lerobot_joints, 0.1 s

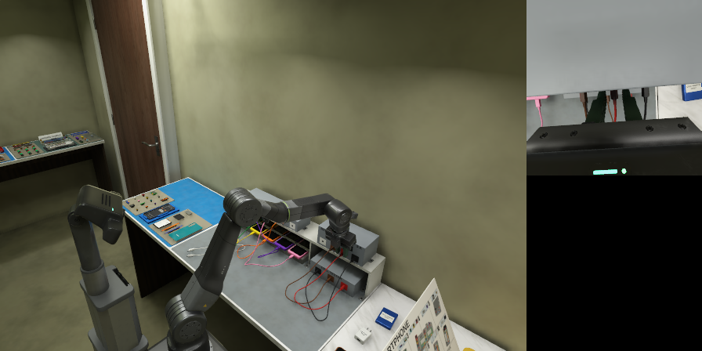R joints 17 37 58 5 68 -18, 657 -228 174, 29 0 -96, 0 -100 0, 24. Torso joints 324. Base. Camera -323 -737 1013, 65 63 -43, 70 -71 1
{"j1.pos": 16.7, "j2.pos": 37.1, "j3.pos": 58.2, "j4.pos": 5.1, "j5.pos": 68.4, "j6.pos": -18.0, "grip.pos": 22, "t1.pos": 324.1, "forward.pos": 0.0, "left.pos": 0.0, "turn_left.pos": 0.0}

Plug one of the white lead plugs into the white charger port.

{"j1.pos": 16.5, "j2.pos": 33.5, "j3.pos": 60.9, "j4.pos": 6.1, "j5.pos": 69.6, "j6.pos": -21.4, "grip.pos": 22, "t1.pos": 324.2, "forward.pos": 0.2, "left.pos": 0.0, "turn_left.pos": 0.0}
